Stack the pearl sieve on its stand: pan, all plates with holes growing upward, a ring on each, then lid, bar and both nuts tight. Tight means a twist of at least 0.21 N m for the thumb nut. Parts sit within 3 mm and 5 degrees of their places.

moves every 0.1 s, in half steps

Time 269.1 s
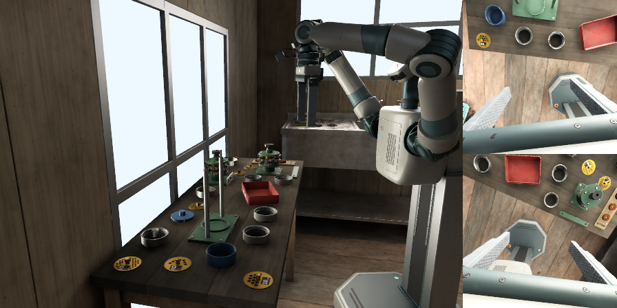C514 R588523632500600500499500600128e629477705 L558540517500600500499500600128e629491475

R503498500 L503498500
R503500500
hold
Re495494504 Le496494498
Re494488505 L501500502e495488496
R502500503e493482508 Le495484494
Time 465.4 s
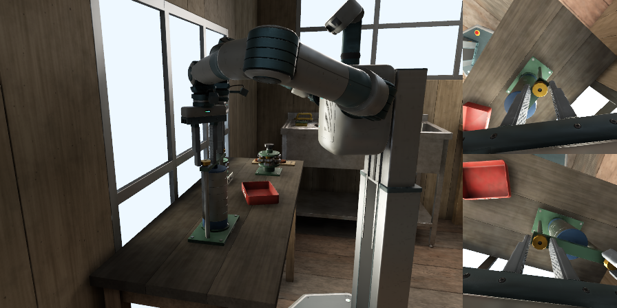C514 R489568541500600500501500400041e498478623 L479568500500600500421500439041e521492427

R503498500500366500500 L502498503500366500500
R503498500500366500500e488536507 L501498502500364500500
R502498503498366501500 L501498502500364500500
R502498503500366500500 L501498502500366500500e502478509
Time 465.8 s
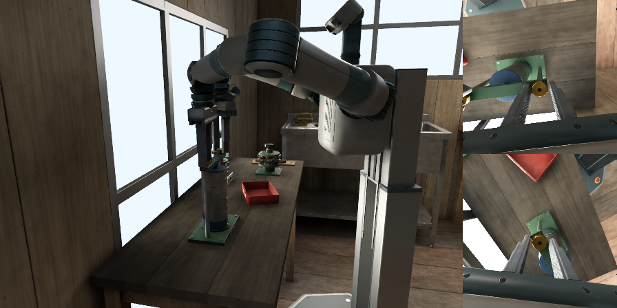C514 R490568541500600500570500429041e496484625 L479569500500600500486500401041e522489428

R502498503500366500500 L504498502498366501500
R501500502500366500500 L502496503498366501500
R501500502500366500500 L504498502498366501500
R502500503500372500500e492530503 L501498502500372500500e501478512
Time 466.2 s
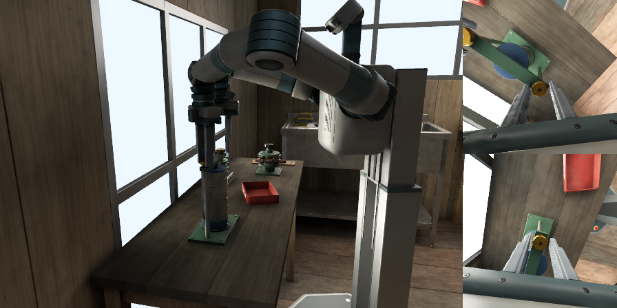C514 R489568541500600500600500497041e494490626 L479569500500600500559500419041e522485429

R504498502500408500500 L501498502500408500500
R504498502500448500500
hold
hold
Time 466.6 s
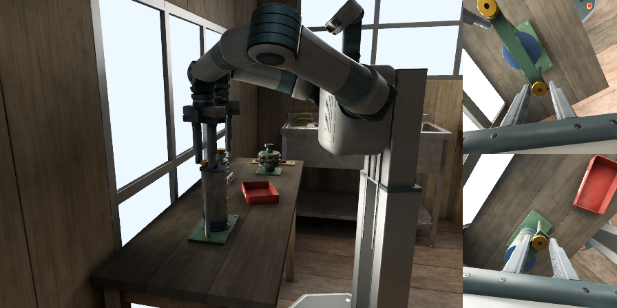C514 R490568541500600500596500529041e493492626 L479568500500600500581500441041e523482430

hold
hold
R501498502500544500460 L504498502500542500460
R501498502500586500500 L504498502500584500500
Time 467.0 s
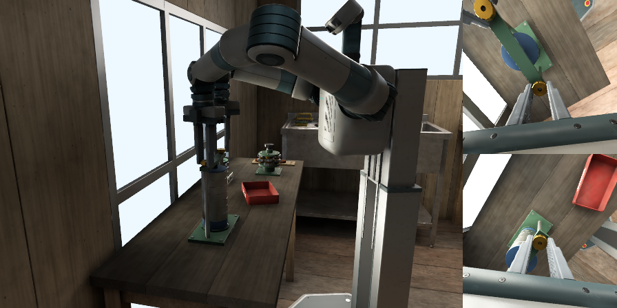C514 R490568541500600500598500518030e493492626 L479568500500600500574500432029e523483430

R501498502500620500500 L504498502500618500500
R501498502500632500500e508472497 L504498502500630500500e492524496
R501498502500636500500 L504498502500634500500
R501498502500636500500 L504498502500636500500
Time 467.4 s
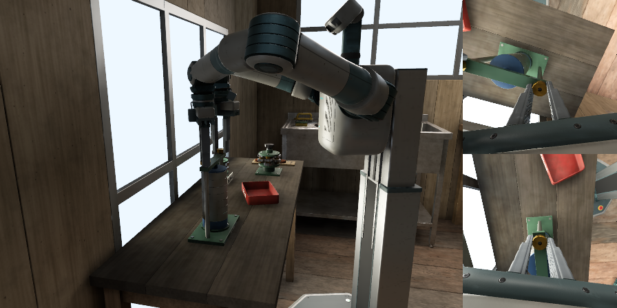C514 R490568541500600500589500455030e495487625 L479568500500600500519500402029e522486429

R501498502500634500500 L504498502500636500500e494524495
R501496502501634502500 L504498502500636500500
R501496502501634502500 L504498502500634500500
R501496502501636502500e514462489 L503498500500634500500e495520496
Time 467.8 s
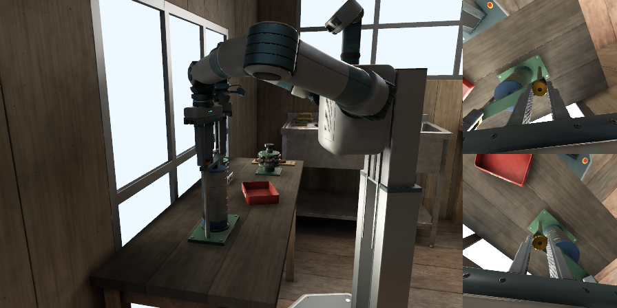C514 R490568541501600500524500403030e496482624 L479569501500600500438500422029e521490428

R501496502501636502500 L503498500500634500500
R501496502501634502500 L503498500500636500500
R501496502501634502500 L503498500500636500500
R501496502501634502500e519456481 L503498500500636500500e494518499
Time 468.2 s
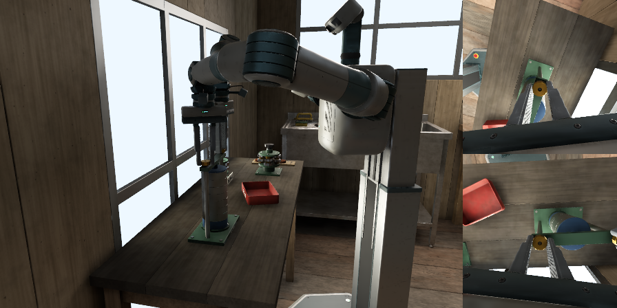C514 R490568541500600500449500414030e499475622 L479569501500600500401500488029e521494427

R501496502500636500500 L503496500500634500500
R501496502500628500500 L503496500500628500500
R501496502500592500500 L503496500500592500500
hold
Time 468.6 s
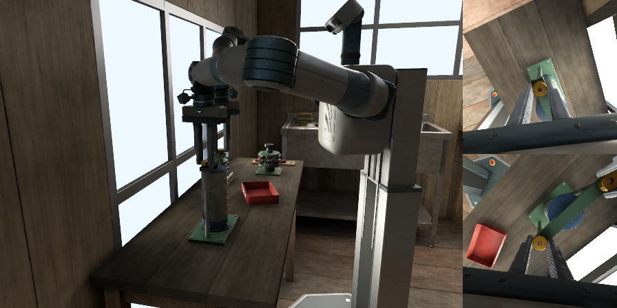C514 R490568541500600499407500462030e502468620 L479569501500600500414500551029e520496426

hold
R501496502500506500500
hold
hold
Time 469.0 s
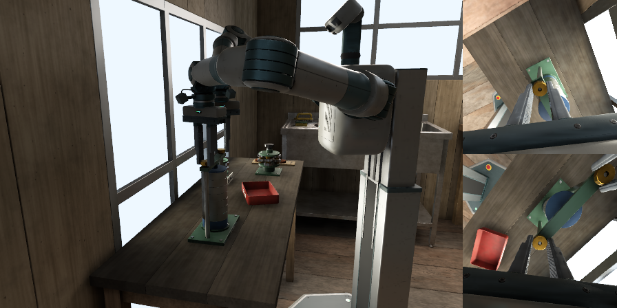C514 R490568541500600499406500467030e503467619 L479569501500600500416500555029e520497426

hold
R501496502500456500511 L503496500500458500512e498492507
R501496502500414500500 L503496500500414500500
R504498502500380500500 L503496500500380500500
